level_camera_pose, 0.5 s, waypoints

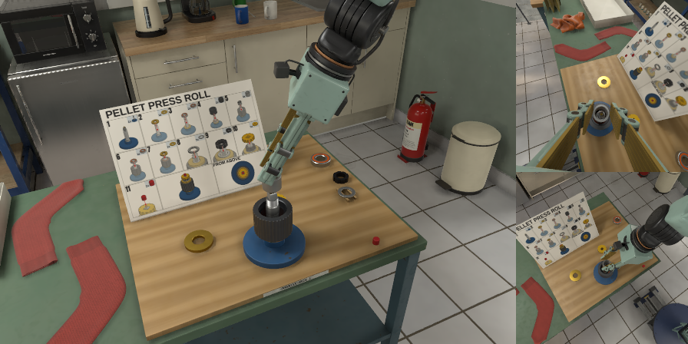R 0 471 697, -46 89 5, 10 0 99, 41. Camera 719, -3 57 82, 100 5 0
R500618424454589505510500599041

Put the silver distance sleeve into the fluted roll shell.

R500625425454589505511501599032
